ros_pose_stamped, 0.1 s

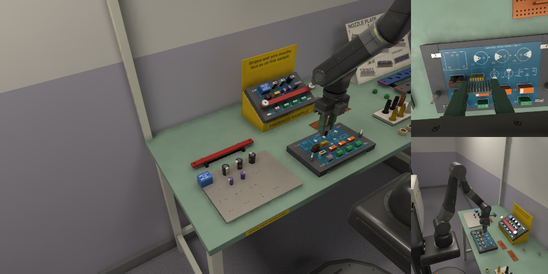R 415 -25 89, 0 1 -100, -1 -100 -1, 33. Base. Camera -99 684 693, 72 -33 -61, -48 -88 -8
pose: {position: {x: 0.4154, y: -0.0254, z: 0.0894}, orientation: {x: -1.000, y: 0.005, z: 0.000, w: 0.005}}
gripper: {position: 0.0330}
base: {forward: 0.0000, left: 0.0000, turn_left: 0.000}

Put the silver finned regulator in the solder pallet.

pose: {position: {x: 0.4103, y: -0.0809, z: 0.0821}, orientation: {x: -1.000, y: 0.005, z: 0.001, w: 0.000}}
gripper: {position: 0.0232}
